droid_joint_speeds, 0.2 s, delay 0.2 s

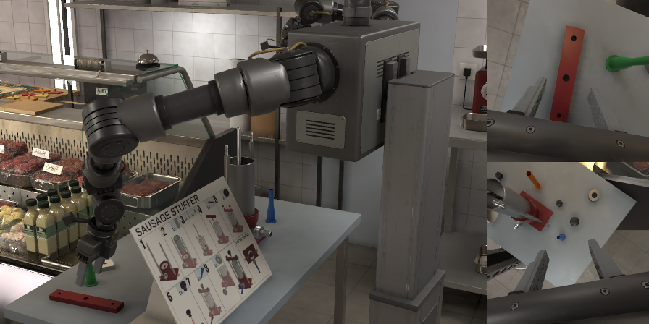R joints 111 68 -101 112 -73 13 -96, 494 -394 413, 22 30 -93, 80 -60 0, 60. L joints 75 44 -121 85 -36 -22 -41, 562 388 83, 33 6 -94, 18 -98 0, 63. Torso joints 934. Base. Camera -587 1459 842, 52 -80 -29, -84 -54 0

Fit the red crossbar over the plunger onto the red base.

[0.01, -0.18, -0.10, -0.37, 0.04, 0.10, -0.10, 0.46, 0.09, -0.03, -0.17, 0.03, 0.06, 0.03, 0.09, 0.43, -0.003, 0.000, 0.000, 0.00]
